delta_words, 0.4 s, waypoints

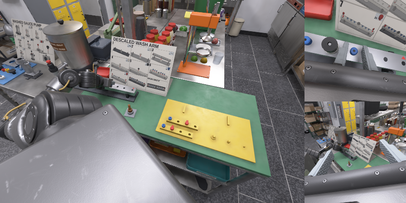R 203 50 108, -47 10 87, 86 -15 48, 110. L -258 542 632, 20 67 71, 96 0 -27, 32. Base. Head 50 49. Camera 631, 0 75 66, 100 0 0

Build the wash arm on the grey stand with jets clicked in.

R right 0 L right 3 up 16 near 3 cw 1 B500500500
